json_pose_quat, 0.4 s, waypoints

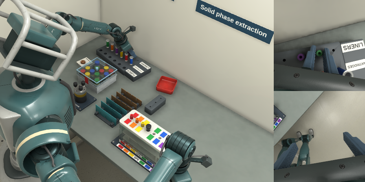R 381 -380 277, 0 0 -100, 0 -100 0, 110. L 580 570 51, 54 1 -84, 3 -100 1, 19. Base. Camera 59 -855 1188, 27 68 -68, 95 -32 6
{"right": {"position": [0.381, -0.380, 0.277], "rotation": [0.002, 1.000, 0.000, 0.001], "gripper": 0.110}, "left": {"position": [0.580, 0.570, 0.051], "rotation": [0.000, -0.959, -0.017, -0.284], "gripper": 0.019}, "base": [0.000, 0.000, 0.000]}

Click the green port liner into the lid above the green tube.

{"left": {"position": [0.580, 0.570, 0.056], "gripper": 0.000}}
